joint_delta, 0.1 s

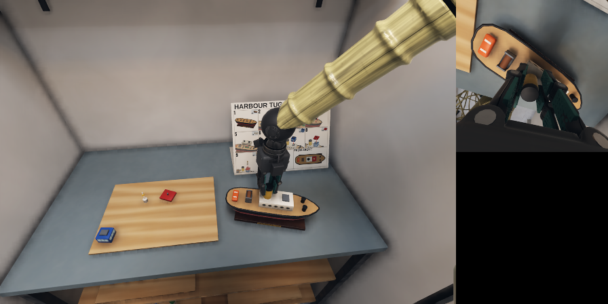R joints 148 23 20 129 -54 -38 49, 563 -186 139, -1 0 -100, 8 -100 0, 26. Torso joints 602. Camera 135 -9 660, 76 -8 -65, -11 -99 0

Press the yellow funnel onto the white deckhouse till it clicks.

R500500501500498500502474 T501
